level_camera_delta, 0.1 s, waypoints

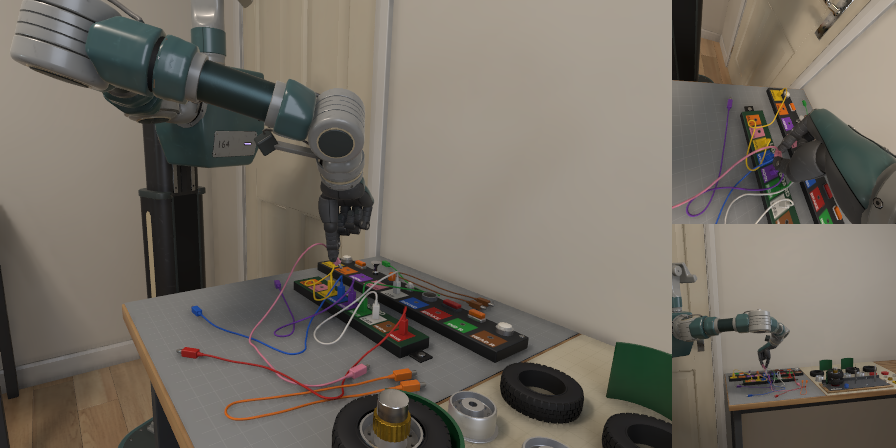R 3 187 652, -2 100 1, 18 -1 98, 0, tips 15 36 124, 16 56 126, 7 45 63, -10 43 56, -22 41 51. Base. Camera 293, 1 21 98, 100 -3 0

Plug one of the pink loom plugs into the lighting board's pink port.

R503500512504513513500t501509497i501491497m500500500r500500500l501499500 B500500500
